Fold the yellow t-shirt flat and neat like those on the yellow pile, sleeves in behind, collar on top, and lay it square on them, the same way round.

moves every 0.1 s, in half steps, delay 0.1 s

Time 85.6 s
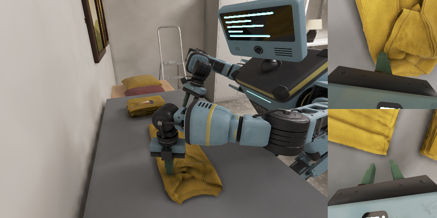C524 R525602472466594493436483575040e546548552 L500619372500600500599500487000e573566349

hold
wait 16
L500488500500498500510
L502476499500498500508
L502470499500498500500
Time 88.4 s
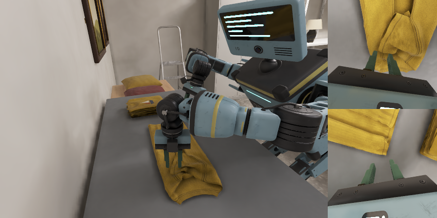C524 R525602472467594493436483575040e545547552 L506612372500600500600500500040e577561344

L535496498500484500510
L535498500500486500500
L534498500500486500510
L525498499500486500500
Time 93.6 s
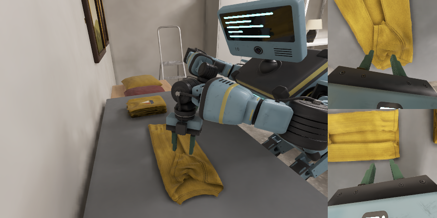C524 R525601457458590490465494594040e541545538 L511601382493600497592505462048e578555344

R501498483494512502500 L478488559497530503500e475486541
R500498485494510502500 L477490561497530503496
R500498485494508502500 L474492566497530503500
R500500487494508502500 L474494571499530502500
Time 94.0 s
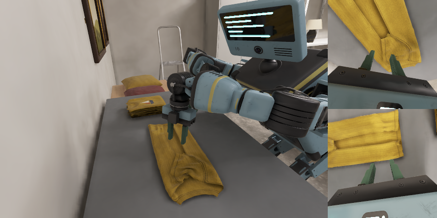C524 R525601453456589490474498597040e540545534 L505598396489599496580506440044e572553354

R501500489496508501500 L472494573499530504500
R501500491498506501500 L475494570497528505500
R500500494498504501500 L484498545499516502500
L494500514500504500497
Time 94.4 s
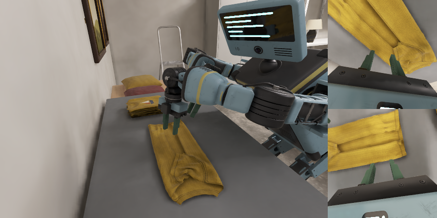C524 R526601451454588490478500598040e540545532 L501597410486599497567507426044e567554365

L500500500500500500497
hold
hold
hold
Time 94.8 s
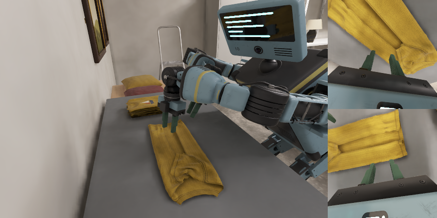C524 R525601451454588490479500598040e540545532 L500597410487599497567507426041e567554365

B501498500
B503492500
L498500501 B505484500
B507476500
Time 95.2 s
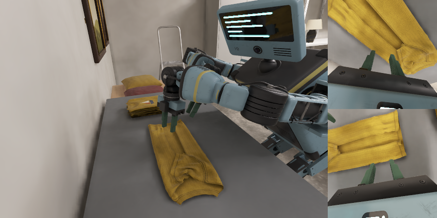C524 R524601454454588490479500598040e538545535 L499597412486599497567507426041e565554368

B508471500
B509470500
B509472499
B507478499
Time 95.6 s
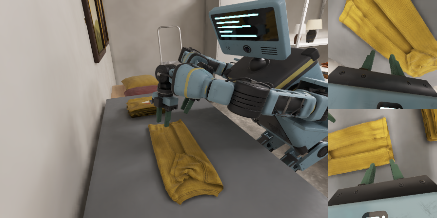C524 R517601467454588490479500598040e532545547 L491597426487599497567507426041e559554380

B505484500
hold
hold
hold
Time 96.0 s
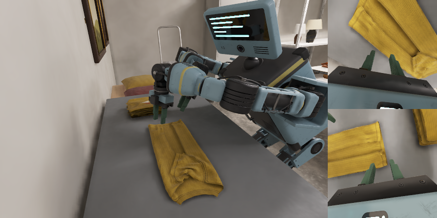C524 R515601470454588490479500598040e530545551 L490597428487599497567507426041e557554384

hold
hold
hold
hold
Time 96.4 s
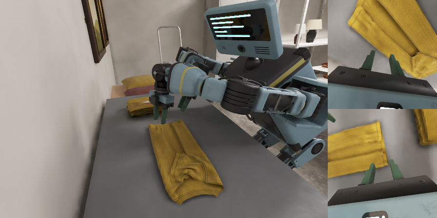C524 R515601469454588490479500598040e530545550 L490597428487599497567507426041e557554383

R499504496 L491506519498506501500
R498508492 L483512541496514501500
R496510493 L482514550496518501500
R496510493 L482514545496516501500
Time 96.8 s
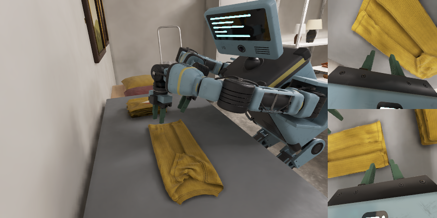C524 R515602468454588490479500598040e530545549 L487599436486599496559505420041e554555390

R498510492 L481514541499516502500
R498512492 L483514541499516502500
R496512493 L484514538496516501500
R496512493 L484516536496518501500
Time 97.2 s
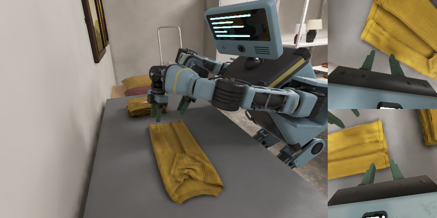C524 R514605467454588490479500598040e529547547 L483603445484599496549504413041e552557399

R496510495 L485516534496518501500
R498512494 L488516531497516503500
R498512494 L489516526497516503500
R498512494 L488516522496516501500e498502528
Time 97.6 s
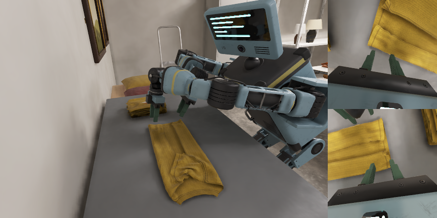C524 R514607465454588490479500598040e528548546 L480606451482598495537502407041e550559406

R497512497 L490516522496516501500
R498514499 L491514519497516503500
R497514497 L493516512499516502500
R499514496 L494518508498516501500
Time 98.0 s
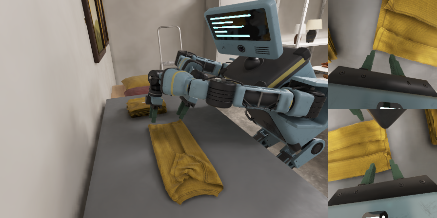C524 R513610465454588490479500598040e527550545 L478610454480598496526501403041e550561410

R499514498 L496518507498510501500
R498514499 L498516507
R498514499 L497516505500502500500
R498514499 L497520503
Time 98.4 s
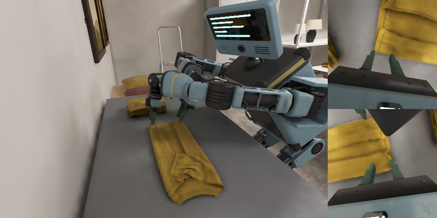C524 R513613464454588490479500598040e527552544 L478613456480598496522500403041e549563411

R500516500 L499520502
R498518501 L499520502
R498518499 L499518502500502500500
R499516498 L499518502
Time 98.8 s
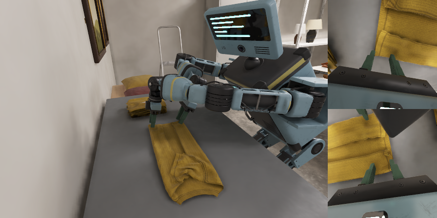C524 R512617464454588490479500598040e526554544 L478617456480598496522500402041e549565412

L500512500
R500502500
hold
hold
R500508500e501494498 L500506500
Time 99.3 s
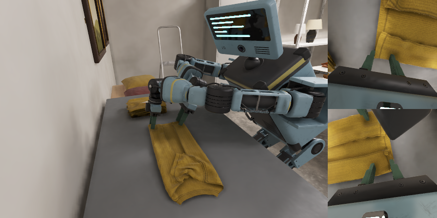C524 R512618464454588490479500598040e526555544 L478619456480598496521500402041e549566412

R500514500e499500498 L500512500
L500510500
hold
hold
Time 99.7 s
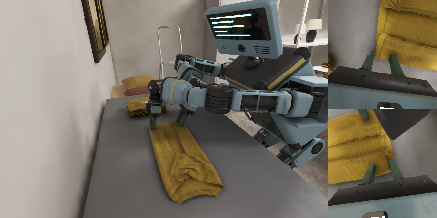C524 R512620464454588490479500598040e526554543 L477620456480598496521500402041e549567412

hold
R500504500 L500502500
R500506500 L500504500
hold
hold
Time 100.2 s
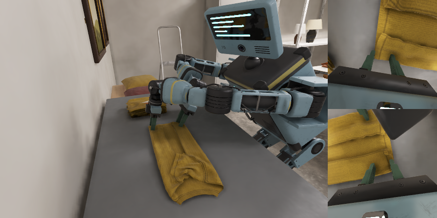C524 R512620464454588490479500598040e526555543 L478621456480598496521500402041e549567412

hold
R500504500 L500504500
R500506500 L500506500
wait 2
R501506498500500500496 L499506498494500500495
